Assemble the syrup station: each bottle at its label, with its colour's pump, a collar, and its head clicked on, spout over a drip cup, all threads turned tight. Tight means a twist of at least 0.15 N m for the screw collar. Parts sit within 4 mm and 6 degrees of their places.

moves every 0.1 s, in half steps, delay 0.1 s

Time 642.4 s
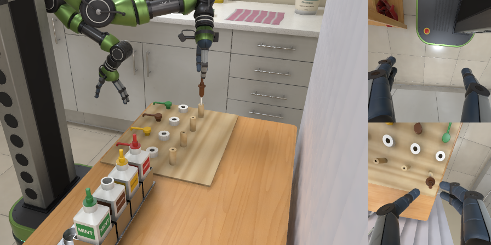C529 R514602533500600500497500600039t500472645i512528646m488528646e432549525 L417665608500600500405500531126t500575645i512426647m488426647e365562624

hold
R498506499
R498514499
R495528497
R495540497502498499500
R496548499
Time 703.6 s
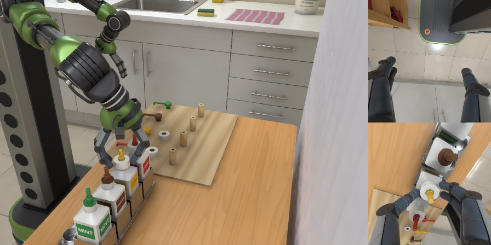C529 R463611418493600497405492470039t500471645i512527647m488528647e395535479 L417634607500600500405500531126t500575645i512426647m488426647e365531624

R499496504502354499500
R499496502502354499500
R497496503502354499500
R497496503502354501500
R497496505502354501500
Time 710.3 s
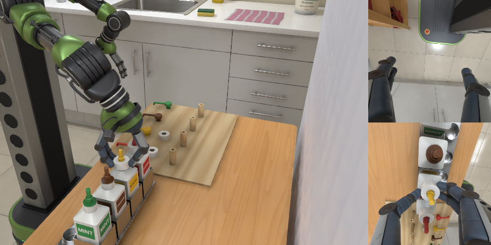C529 R463612418492600502402492517028t500477645i512522646m488522646e393536482 L417634607500600500405500531126t500575645i512426647m488426647e365531624

R500498500499532498500
hold
hold
hold
hold
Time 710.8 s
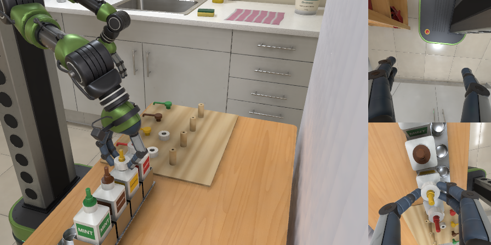C529 R463612417494600503409493541028t500477645i512522646m488522646e392537484 L417634607500600500405500531126t500575645i512426647m488426647e365531624

R499496502498496501500t500510497i500491498m500491498
R499496502500490500500t500504499i500497499m500497499
R499496502500476500500t500499500i500501500m500501500
R499496502500462500500t500498500i500502500m500502500
R499498502500440500500t500497500i500503500m500503500
R499498502500420500500t500497500i500503500m500504500
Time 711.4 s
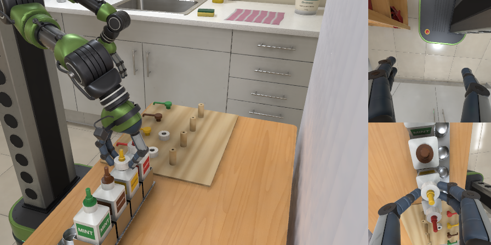C529 R463611418493600502405493531031t500475645i512524646m488523647e393537484 L417634607500600500405500531126t500575645i512426647m488426647e365531624

R499498502500394500500m500503500
R499498502500374500500t500498500i500503500m500503500
R499498504502362499500
R501496504501356498500t500499500
R499496504501354498500
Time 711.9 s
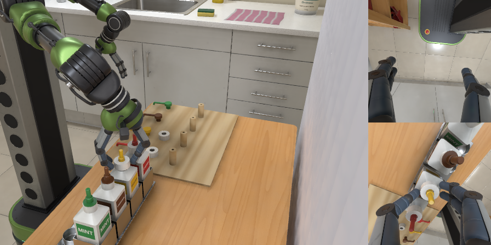C529 R463612418492600497408492461039t500472645i512527647m488528647e397534477 L417634607500600500405500531126t500575645i512426647m488426647e365531624

R499496502502354499500t500499501
R497496503502354501500
R497496503502354501500
R495496506502354501500
R495496506502354501500
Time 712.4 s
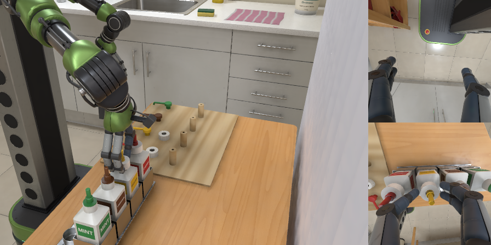C529 R463612418498600492475492403041t500470646i512528647m488528647e407526466 L417634607500600500405500531126t500575645i512426647m488426647e365531624

R497496503502354501500
R497496503501354502500
R496496501501354502500
R496498501501354502500
R496498501499354502500
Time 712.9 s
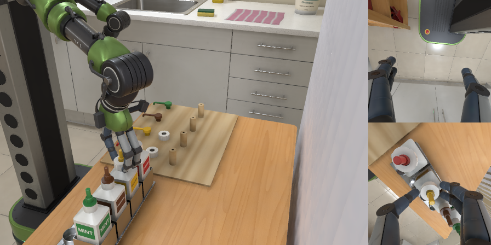C529 R463611418506600495576492436041t500470646i512528647m488528647e415521465 L417634607500600500405500531126t500575645i512426647m488426647e365531624

R496498501499354502500
R496498501499354502500
R498496501499354502500
R498498501498354501500
R498498501498354501500
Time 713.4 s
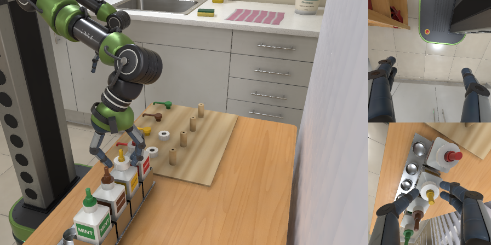C529 R463611418507600503595492531041t500470646i512528647m488528647e412527473 L417634607500600500405500531126t500575645i512426647m488426647e365531624

R498498501498354501500
R500498500498354499500
R500498500498354499500
R500498500498358499500
R500498500498372499500
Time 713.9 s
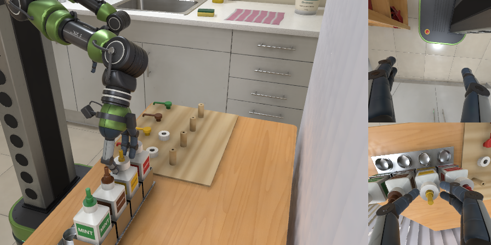C529 R463611418501600508523492597041t500470646i512528647m488528647e401535483 L417634607500600500405500531126t500575645i512426647m488426647e365531624

R499498498497392497500
R499498498497420497500
R499498498499446496500
R500498500499470498500
hold
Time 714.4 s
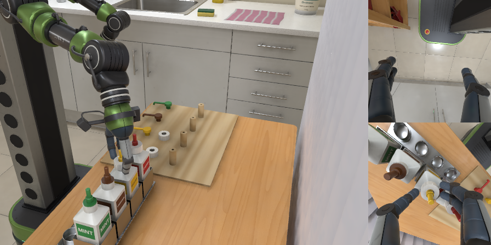C529 R463611417497600506457493590041t500470646i512528647m488528647e394537486 L417634607500600500405500531126t500575645i512426647m488426647e365531624

hold
hold
hold
R498500501500504500500t500505500i500496500m500496500
R498500501500508500500t500506500i500495500m500495500
R498500501500518500500t500506500i500495500m500495500
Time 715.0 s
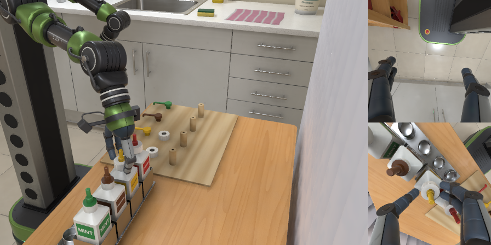C529 R463611417497600506449493586039t500471646i512528647m488528647e394537486 L417634607500600500405500531126t500575645i512426647m488426647e365531624

R499498502500530500500t500505500i500495500m500495500
R497498503500550500500t500504499i500498500m500498500
R497498503500568500500t500509497i500494498m500494498
R496500501500592500500t500515494i500490496m500489496
R496500501500612500500i500489496
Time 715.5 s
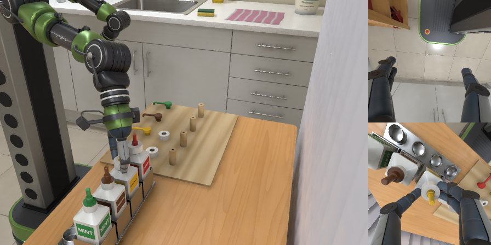C529 R463611417498600507472493596030t500476646i512523647m488524647e395537486 L417634607500600500405500531126t500575645i512426647m488426647e365531624

R496498501498624501500t500515495i500488497m500488497
R496498501498630501500i500488497
R498498501499632502500
R498498501499630502500m500487496
R498498501499614502500
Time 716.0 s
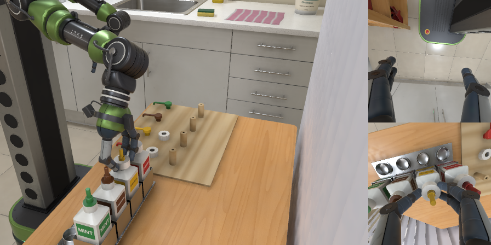C529 R463612418504600507543492590028t500478645i512523646m488523647e403533481 L417634607500600500405500531126t500575645i512426647m488426647e365531624

R497498503499596502500
R497498503501584502500
R497498503500578500500
R497498503500576500500
R499498502500574500500
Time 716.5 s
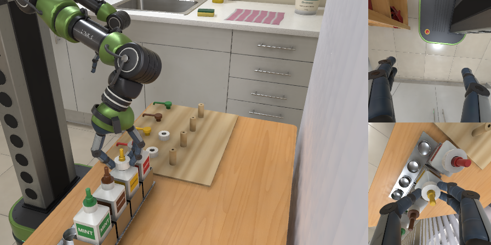C529 R463612418507600502594493532028t500478645i512523646m488523646e411527474 L417634607500600500405500531126t500575645i512426647m488426647e365531624

R499498502501574502500
R499496502501574502500
R499496502500574500500
R499498502502576499500
R499496502502576499500
